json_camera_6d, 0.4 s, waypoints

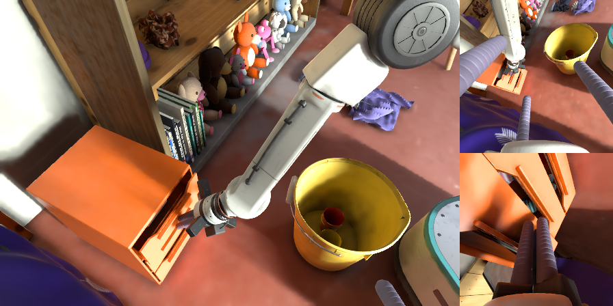R -124 182 756, -67 39 64, 73 49 47, 8. L 180 198 324, -4 -43 90, 98 16 13, 116. Camera 940, -3 -62 -79
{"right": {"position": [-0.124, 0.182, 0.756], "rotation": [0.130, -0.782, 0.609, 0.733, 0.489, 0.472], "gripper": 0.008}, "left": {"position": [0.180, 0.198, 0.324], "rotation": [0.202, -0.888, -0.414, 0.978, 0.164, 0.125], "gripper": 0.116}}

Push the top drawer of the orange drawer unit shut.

{"right": {"position": [-0.133, 0.178, 0.758], "rotation": [0.133, -0.783, 0.608, 0.728, 0.493, 0.476], "gripper": 0.000}, "left": {"position": [0.180, 0.198, 0.324], "rotation": [0.203, -0.887, -0.414, 0.978, 0.165, 0.127], "gripper": 0.116}}
